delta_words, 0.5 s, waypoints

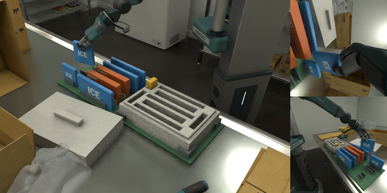R -248 516 1033, -60 74 29, -43 0 -90, 12, tips 15 32 124, 21 59 126, 4 59 125. Base. Camera 745, 1 60 80, 100 -2 0

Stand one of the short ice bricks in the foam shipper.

R near 2 ccw 1 close 12t502522492i499484494m500492496 B626514628
